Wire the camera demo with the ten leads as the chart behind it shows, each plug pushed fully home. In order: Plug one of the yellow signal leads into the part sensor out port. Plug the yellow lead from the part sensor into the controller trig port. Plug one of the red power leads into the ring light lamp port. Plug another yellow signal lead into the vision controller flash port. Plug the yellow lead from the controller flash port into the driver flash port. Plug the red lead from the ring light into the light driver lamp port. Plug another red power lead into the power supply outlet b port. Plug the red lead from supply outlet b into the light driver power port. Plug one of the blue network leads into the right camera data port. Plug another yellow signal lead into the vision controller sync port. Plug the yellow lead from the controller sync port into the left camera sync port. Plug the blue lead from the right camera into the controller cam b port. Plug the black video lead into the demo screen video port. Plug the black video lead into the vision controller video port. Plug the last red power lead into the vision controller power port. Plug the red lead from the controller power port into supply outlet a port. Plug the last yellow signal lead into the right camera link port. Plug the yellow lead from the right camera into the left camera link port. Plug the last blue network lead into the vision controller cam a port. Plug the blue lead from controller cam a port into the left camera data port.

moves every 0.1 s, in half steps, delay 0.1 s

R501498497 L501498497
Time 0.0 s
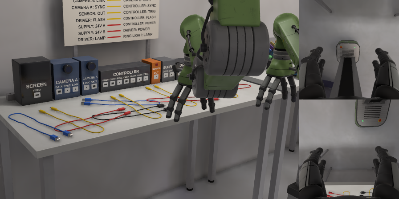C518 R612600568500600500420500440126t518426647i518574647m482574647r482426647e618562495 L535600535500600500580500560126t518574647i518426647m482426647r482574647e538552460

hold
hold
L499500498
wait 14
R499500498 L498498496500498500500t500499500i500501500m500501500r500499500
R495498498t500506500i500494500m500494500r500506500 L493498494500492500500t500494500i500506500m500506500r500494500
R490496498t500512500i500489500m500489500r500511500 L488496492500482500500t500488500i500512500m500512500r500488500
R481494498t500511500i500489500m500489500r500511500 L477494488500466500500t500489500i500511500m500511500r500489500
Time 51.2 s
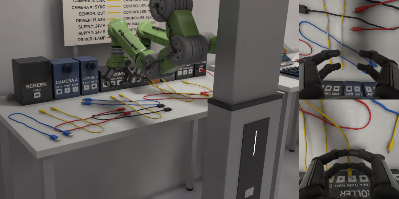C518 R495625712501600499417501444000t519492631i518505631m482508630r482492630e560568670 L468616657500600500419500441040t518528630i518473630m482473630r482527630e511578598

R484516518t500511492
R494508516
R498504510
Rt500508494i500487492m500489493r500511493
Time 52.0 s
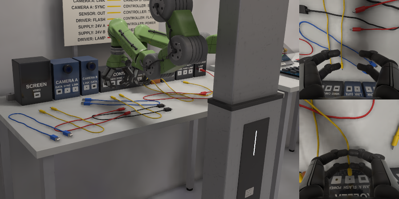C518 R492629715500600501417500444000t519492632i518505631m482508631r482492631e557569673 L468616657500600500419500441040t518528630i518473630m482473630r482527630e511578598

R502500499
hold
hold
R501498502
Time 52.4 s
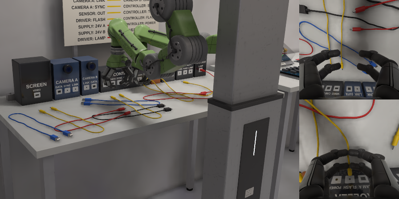C518 R492629715500600501417500444000t519492632i518505631m482508631r482492631e557569673 L468616657500600500419500441040t518528630i518473630m482473630r482527630e511578598

R500500504
R499500507
R497498508
R495498509
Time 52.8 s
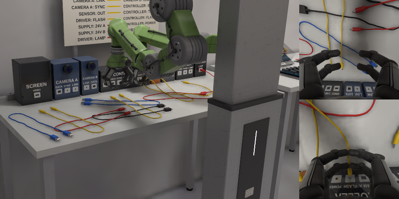C518 R491629717500600501417500444000t519492632i518505631m482508631r482492631e556568674 L468616657500600500419500441040t518528630i518473630m482473630r482527630e511578598

R493500510
R494500511
R494498511501500502500t500507495i500489493m500491495r500509495
R492494512t500508494i500488492m500490494r500511494
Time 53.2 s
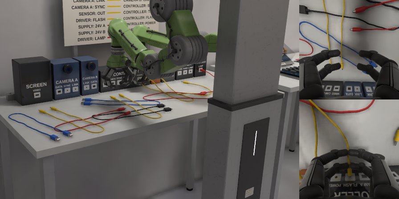C518 R490629719500600501417500444000t519492632i518505631m482508631r482492631e554568675 L468616657500600500419500441040t518528630i518473630m482473630r482527630e511578598

R492494512t500509494i500486491m500488493r500512493
R491492515t500510493i500485490m500487492r500514492
R490492516501502502500t500511493i500484489m500485491r500515491
Rt500512492i500483488m500485490r500516490
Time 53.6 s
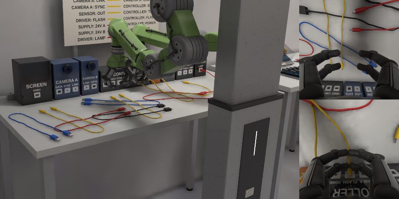C518 R489629720499600501417500444000t519492632i518504631m482508631r482492631e553567677 L468616657500600500419500441040t518528630i518473630m482473630r482527630e511578598

R498494505
R501496502
R502500499
R505500496
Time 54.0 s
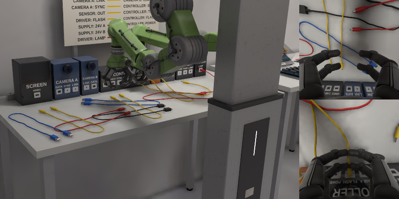C518 R489629720499600501417500445000t519492632i518504631m482508631r482492631e553567677 L468616657500600500419500441040t518528630i518473630m482473630r482527630e511578598

hold
Rt500510493i500485490m500486492r500513492
Rt500509494i500486491m500488493r500512493
Rt500506496i500491495m500492496r500507496
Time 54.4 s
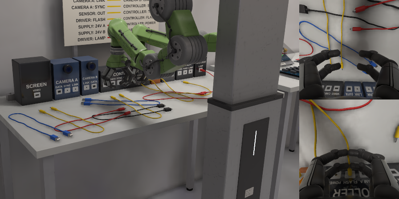C518 R489629720499600501417500445000t519492632i518504631m482508631r482492631e554567676 L468616658500600500419500441040t518528630i518473630m482473630r482527630e511578598

Rt500507495i500489494m500491495r500509495
R503500497i500489493m500491494
Rt500501497i500497496m500497497r500503497
Rt500489500i500512498m500510499r500490499
Rt500482499i500522499m500518500r500481500
Rt500482500i500522500m500519501r500481501
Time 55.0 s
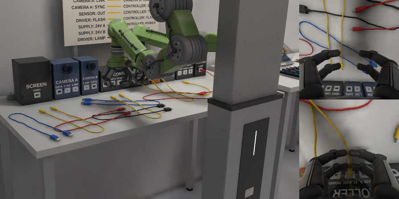C518 R489629720499600501417500445008t519485631i518510630m482513630r482488630e554567676 L468616657500600500419500441040t518528630i518473630m482473630r482527630e511578598

Rt500490500i500514501m500512501
Rm500505500r500495500
hold
hold
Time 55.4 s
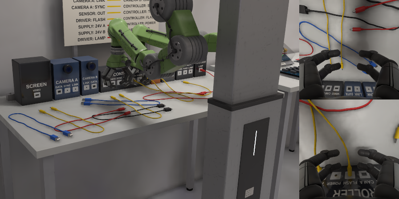C518 R489629720499600501417500445040t519471631i518527631m482528631r482472631e554567676 L468616657500600500419500441040t518528630i518473630m482473630r482527630e511578598

Rt500501499
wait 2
R504498498
R503498497
R505496496
R506492493
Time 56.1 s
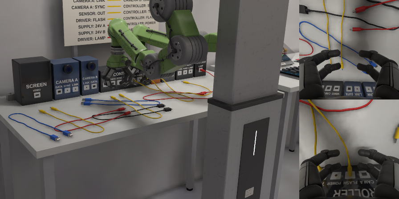C518 R489629719499600501417500445040t519472630i518528631m482528631r482472631e554567676 L468616657500600500419500441040t518528630i518473630m482473630r482527630e511578598

R507486492
R511478491
R519472489499500498500
R537472499
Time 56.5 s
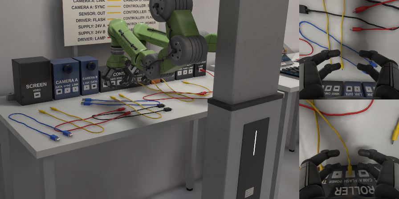C518 R490626718499600501417500445040t519472630i518528631m482528631r482472631e555567674 L468616657500600500419500441040t518528630i518473630m482473630r482527630e511578598

R554474513497500499500
R570480527
R583482541
R587484546
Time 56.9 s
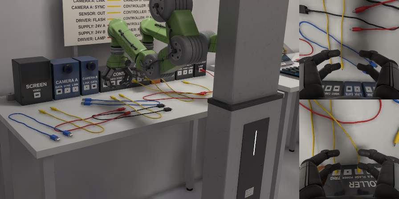C518 R501621720499600500417499445040t519472630i518528631m482528631r482472631e562567674 L468616657501600500419500441040t518528630i518473630m482473630r482527630e511578598

R587484546
R587484546499502498500
R587484546
R587484546
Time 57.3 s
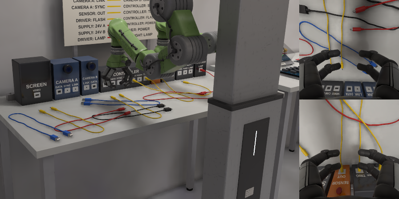C518 R520617731499600500416499445040t519472630i518528631m482528631r482472631e572567675 L468616657500600500419500441040t518528630i518473630m482473630r482527630e511578598

R585484547
R585484547
R586484544
R584486543
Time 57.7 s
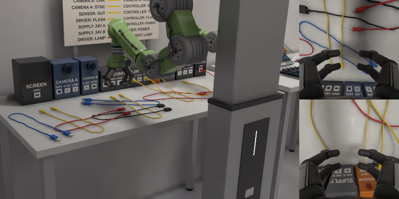C518 R538614741499600499416499445040t519472630i518528631m482528631r482472631e579566677 L468616657500600500419500441040t518528630i518473630m482473630r482527630e511578598

R578490541e521504521 Le498498501
R567500535
R554508526
R536510516
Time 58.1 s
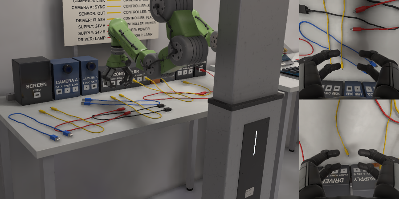C518 R555613751499600499416499445040t519472630i518528631m482528631r482472631e584567681 L468616658500600500419500441040t518528630i518473630m482473630r482527630e511578598

R519508509
R508504503
hold
R501498497
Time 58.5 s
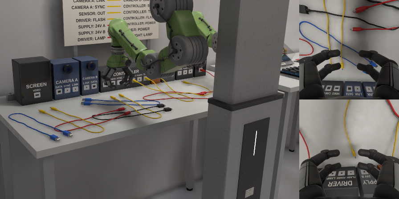C518 R560615754500600499416499445040t519472630i518528631m482528631r482472631e586568683 L468616658500600500419500441040t518528630i518473630m482473630r482527630e511578598

hold
R501500497
R498510496500492500500
R497522495500482500500
R497538493502468499500
